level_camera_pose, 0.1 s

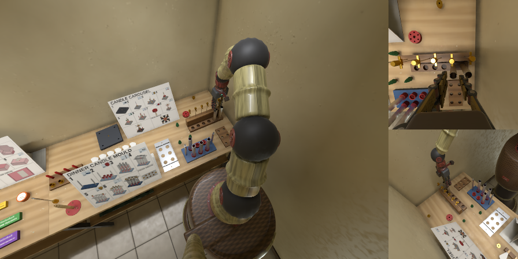R 158 866 682, 0 100 1, 90 0 43, 33. Base. Camera 1853, 0 87 50, 100 0 0
R540716420500600501590500543033 B500500500

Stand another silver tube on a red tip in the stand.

R540719420
